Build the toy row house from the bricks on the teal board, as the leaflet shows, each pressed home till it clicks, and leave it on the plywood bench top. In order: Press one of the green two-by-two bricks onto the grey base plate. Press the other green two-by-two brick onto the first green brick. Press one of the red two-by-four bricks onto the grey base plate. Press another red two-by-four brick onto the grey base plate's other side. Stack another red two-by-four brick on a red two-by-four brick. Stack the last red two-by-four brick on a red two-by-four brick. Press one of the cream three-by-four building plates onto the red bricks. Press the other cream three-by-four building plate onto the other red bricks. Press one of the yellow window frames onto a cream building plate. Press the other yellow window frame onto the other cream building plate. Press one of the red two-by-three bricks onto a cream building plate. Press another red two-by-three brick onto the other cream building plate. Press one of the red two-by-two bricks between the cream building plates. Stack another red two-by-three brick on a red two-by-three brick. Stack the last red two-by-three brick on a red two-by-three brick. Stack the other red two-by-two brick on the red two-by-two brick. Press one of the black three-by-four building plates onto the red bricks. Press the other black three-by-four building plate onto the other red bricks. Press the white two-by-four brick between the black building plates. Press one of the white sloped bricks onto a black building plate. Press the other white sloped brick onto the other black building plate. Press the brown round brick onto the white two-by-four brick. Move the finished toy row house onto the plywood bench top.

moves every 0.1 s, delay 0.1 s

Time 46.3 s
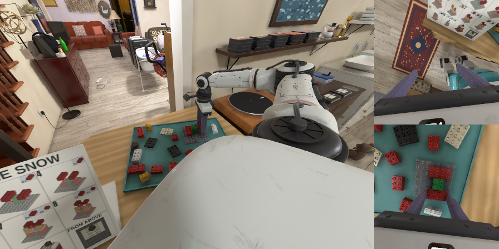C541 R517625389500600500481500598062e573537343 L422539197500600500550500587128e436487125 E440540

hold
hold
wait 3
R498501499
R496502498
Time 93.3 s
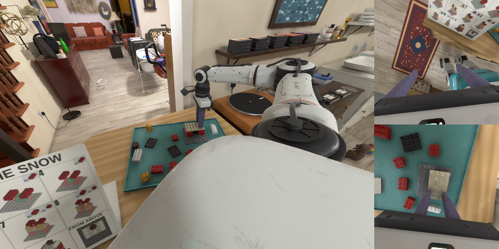C541 R515617390500600500480500598037e572537345 L422540197500600501550500587128e436488126 E440540

R500502500
R499498500500499500503
R495493500501498499500
R487490500501496498500
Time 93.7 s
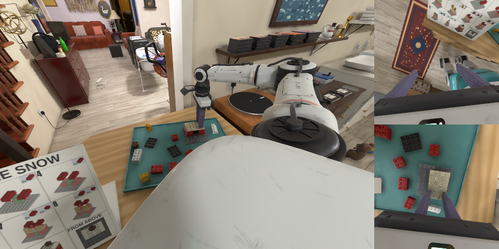C541 R514615389501600500479500598037e572536343 L422539197500600500550500587128e436487125 E440540

R469495501500490498500
R453500502500484497500
R444502503501479497500
R441502503502475498500
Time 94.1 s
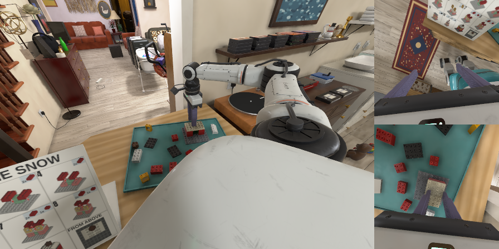C541 R499614389504600501462501592040e557541350 L422540197500600500550500587128e436487125 E440540

R441501503502473498500e449507512
R441502503502472498500e445503509
R440502503503472499500e445504505
R440502503503473499500
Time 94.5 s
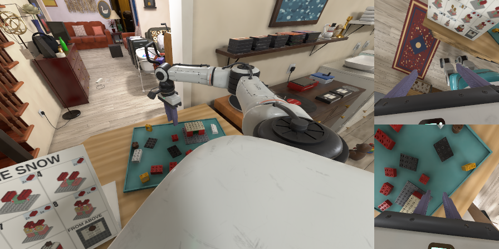C541 R473615391506600505428501569040e533543355 L422540197500600500550500587128e436488125 E440540

R442501503503475499500
R447502503503478499500
R461503503503484500500
R476503502503490501500
